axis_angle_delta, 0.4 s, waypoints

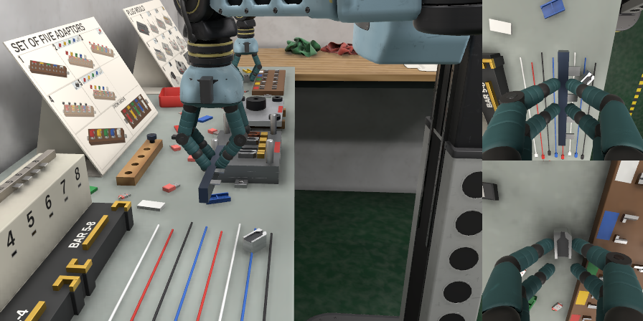R 403 -658 23, 0 0 -100, -99 -16 0, 20, tips 19 -18 131, 19 18 132, -19 18 131, -19 -18 131. L 355 347 136, 0 0 -100, -100 1 0, 5, tips 18 11 130, 19 -10 130, -19 -10 130, -19 11 130. Base. Camera 250 968 392, 10 -92 -39, -99 -10 -2

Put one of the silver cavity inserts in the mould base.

right position: 0.0 0.0 0.0; gripper: 0.0; thumb: 0.0 1.7 -0.8; index: 0.0 -2.6 -1.3; middle: 0.0 -2.6 -1.2; ring: 0.0 2.6 -1.2
left position: 0.0 0.0 0.1; gripper: 0.0; thumb: 0.0 -2.3 -1.2; index: 0.0 3.7 -2.9; middle: 0.0 3.8 -3.0; ring: 0.1 -3.8 -2.9
base: 0.0 0.0 0.0
